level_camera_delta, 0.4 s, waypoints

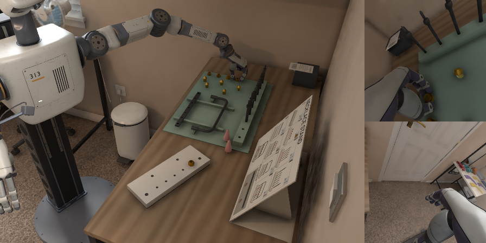R -438 656 547, 0 100 0, 39 0 -92, 96, tips 15 -12 123, 21 106 124, 4 106 125, -13 107 122, -28 104 102. L 282 875 1456, 0 100 0, -99 0 13, 16, tips 15 -28 125, 24 -59 125, 7 -60 125, -10 -40 62, -21 -39 56. Base. Camera 897, 0 62 78, 100 1 0

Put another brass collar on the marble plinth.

R501500500 L493446457500503500485t500493498i500501500m500502499r500500500l500499499 B500500500
